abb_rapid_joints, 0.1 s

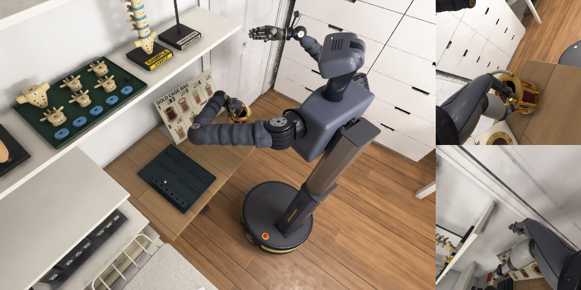R joints 47 43 -25 102 -89 43 -111, 601 -123 1340, 1 100 -4, 100 -1 -9, 96, tips 15 -12 123, 21 106 124, 4 106 125, -13 107 122, -28 104 102. L joints 69 46 -90 101 99 -48 -62, 479 100 980, 18 -4 -98, 22 98 0, 11, tips 17 -33 124, 24 -59 125, 5 -60 125, -10 -42 56, -22 -41 52. Torso joints 828. Base. Camera -257 742 2058, 47 -33 -82, -57 -82 0
T_ROB_R: MoveAbsJ [47.5,43.0,-25.2,102.2,-88.6,43.2,-111.1], vmax, fine, tool0;
T_ROB_R: g_MoveTo 96.0;
T_ROB_R: Set_thumb [14.9,-12.1,123.1];
T_ROB_R: Set_index [21.1,105.7,124.2];
T_ROB_R: Set_middle [3.9,106.3,125.3];
T_ROB_R: Set_ring [-12.5,106.7,121.6];
T_ROB_R: Set_little [-28.1,104.4,102.2];
T_ROB_L: MoveAbsJ [69.3,45.9,-89.6,100.8,99.3,-48.3,-61.8], vmax, fine, tool0;
T_ROB_L: g_MoveTo 11.2;
T_ROB_L: Set_thumb [16.8,-33.2,124.1];
T_ROB_L: Set_index [24.4,-58.7,125.1];
T_ROB_L: Set_middle [5.4,-60.2,125.4];
T_ROB_L: Set_ring [-9.9,-41.9,56.3];
T_ROB_L: Set_little [-21.9,-41.4,51.5];
Set_torso [827.8];
Set_base [0.0,0.0,0.0];

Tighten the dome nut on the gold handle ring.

T_ROB_R: MoveAbsJ [47.4,43.0,-25.1,102.2,-88.4,43.2,-111.3], vmax, fine, tool0;
T_ROB_R: Set_thumb [14.9,-12.0,123.1];
T_ROB_L: MoveAbsJ [69.1,42.2,-87.5,93.9,108.3,-58.6,-81.2], vmax, fine, tool0;
T_ROB_L: g_MoveTo 0.0;
T_ROB_L: Set_thumb [18.1,-59.5,112.9];
T_ROB_L: Set_index [21.4,-46.0,120.1];
T_ROB_L: Set_middle [5.2,-46.8,118.9];
T_ROB_L: Set_ring [-10.1,-41.8,56.5];
T_ROB_L: Set_little [-21.2,-40.5,52.2];
Set_base [0.1,0.0,0.0];
